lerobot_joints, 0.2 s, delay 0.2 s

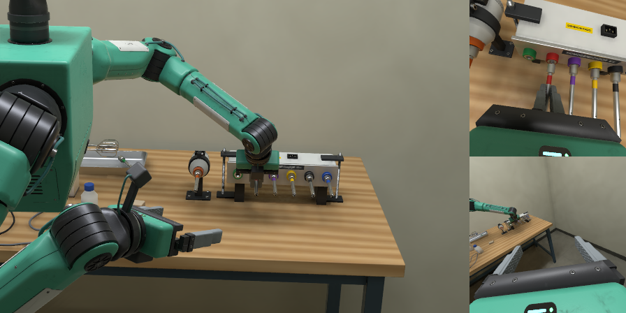R joints -28 34 56 140 -66 72 -37, 347 -358 372, 63 74 -24, 76 -65 -1, 110. L joints 70 64 -96 102 49 -91 -47, 537 505 99, 5 56 -83, 100 -7 1, 9. Torso joints 769. Base. Camera 349 -1461 883, 6 94 -34, 100 -5 4
{"right_j1.pos": -28.2, "right_j2.pos": 33.7, "right_j3.pos": 56.4, "right_j4.pos": 140.0, "right_j5.pos": -66.2, "right_j6.pos": 72.4, "right_j7.pos": -37.4, "right_grip.pos": 100, "left_j1.pos": 70.4, "left_j2.pos": 63.6, "left_j3.pos": -96.1, "left_j4.pos": 101.7, "left_j5.pos": 49.1, "left_j6.pos": -90.7, "left_j7.pos": -47.4, "left_grip.pos": 8, "t1.pos": 768.9, "forward.pos": 0.0, "left.pos": 0.0, "turn_left.pos": 0.0}

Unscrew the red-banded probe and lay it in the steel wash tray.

{"right_j1.pos": -28.2, "right_j2.pos": 33.7, "right_j3.pos": 56.3, "right_j4.pos": 139.9, "right_j5.pos": -66.3, "right_j6.pos": 72.4, "right_j7.pos": -37.4, "right_grip.pos": 100, "left_j1.pos": 68.6, "left_j2.pos": 66.8, "left_j3.pos": -95.6, "left_j4.pos": 106.5, "left_j5.pos": 41.9, "left_j6.pos": -86.0, "left_j7.pos": -39.8, "left_grip.pos": 0, "t1.pos": 769.2, "forward.pos": 0.0, "left.pos": 0.0, "turn_left.pos": 0.0}
